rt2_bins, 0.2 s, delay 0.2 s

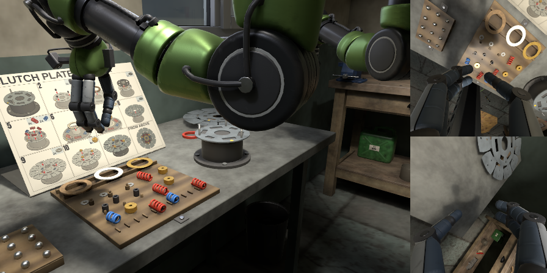R 408 -434 148, 52 -33 -79, 66 -43 61, 60, tips 0 -39 145, 12 38 146, -12 38 146. L 448 241 188, -1 0 -100, 47 -88 0, 20, tips 0 19 145, 12 -18 147, -12 -18 147. Base. Camera -85 524 347, 64 -70 -32, -74 -68 -1

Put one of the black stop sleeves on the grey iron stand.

0 128 128 128 128 128 128 133 128 128 128 128 128 128 128 128 128 130 124 110 128 128 124 214 128 128 128 128 128 128 128 128 128 128 128 128
